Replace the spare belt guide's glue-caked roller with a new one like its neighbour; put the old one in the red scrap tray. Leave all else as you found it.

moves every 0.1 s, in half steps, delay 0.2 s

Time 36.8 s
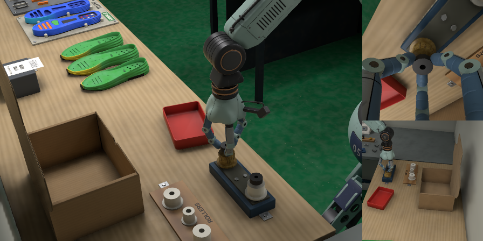C536 R514699499500600500428500430024t500480646i517512646m482509646e582588523

R502498501500394500500
R502498501498394499500
R504498501498392499500i489489493m515495493
R502498501500394500500
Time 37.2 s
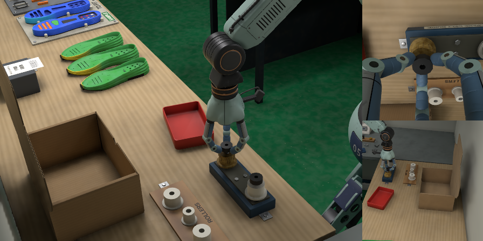C536 R514699498500600500511500401024t500480646i517512646m483509646e582588523

R502496501500394500500
R502496501500394500500
R502496501500394500500
R501496503500394500500
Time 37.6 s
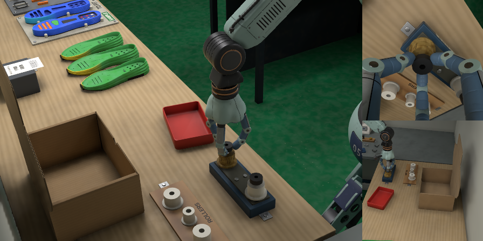C536 R514699498500600500573500432024t500479646i517511646m483509646e582588523

R501496503500402500500t500510496m514496494
R500498500500440500500
R500500500500478500500
Rm512495495
